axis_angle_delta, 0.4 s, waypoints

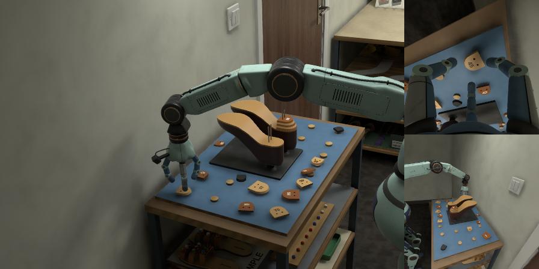R 659 182 65, 0 0 -100, 62 -79 0, 63, tips 0 -39 147, 34 20 147, -34 19 147. Base. Camera -193 1382 1001, 48 -74 -47, -86 -50 -7

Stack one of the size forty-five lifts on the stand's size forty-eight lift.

position: 0.2 -0.4 -3.4; rotation: 0.29 -0.46 -0.84 0.3; gripper: 6.3; thumb: 0.0 0.0 0.0; index: 0.1 0.0 0.0; middle: -0.1 0.1 0.0
base: 0.0 0.0 0.0
